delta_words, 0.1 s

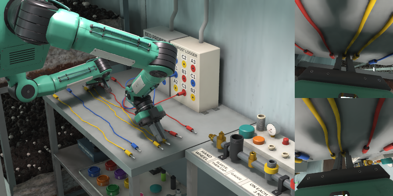R 26 924 1629, 44 70 -56, 78 1 62, 12. L -291 924 2155, -32 70 64, -89 0 -45, 13. Base. Camera 1800, -1 42 91, 100 3 0

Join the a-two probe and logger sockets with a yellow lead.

R right 3 up 17 away 5 ccw 4 close 12 L right 3 up 10 cw 2 close 13 B500500500
